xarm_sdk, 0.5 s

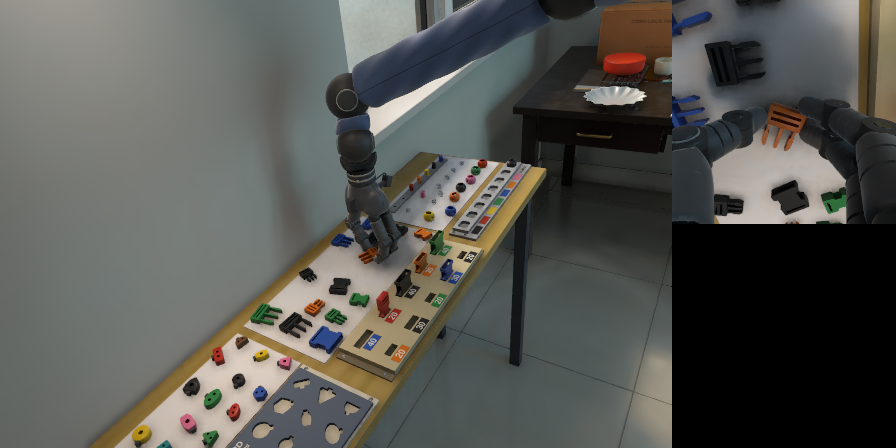R 831 -388 29, -2 -1 -100, -96 27 2, 31, tips 0 -28 176, 15 23 177, -15 27 178. Base. Camera 303 387 691, 53 -66 -53, -83 -54 -16
arm.set_servo_cartesian([830.9, -388.3, 29.2, 179.0, -1.1, -105.9])
arm.set_gripper_position(171)
arm.move_thumb(0.0, -28.2, 176.2)
arm.move_index(15.2, 22.9, 177.0)
arm.move_middle(-15.2, 26.9, 178.1)
base.move(0.0, 0.0, 0.0)

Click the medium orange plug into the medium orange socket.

arm.set_servo_cartesian([838.6, -379.0, 22.5, 179.1, -1.0, -97.1])
arm.set_gripper_position(87)
arm.move_thumb(0.0, -26.1, 176.3)
arm.move_index(15.2, 22.8, 177.1)
arm.move_middle(-15.2, 24.3, 177.2)
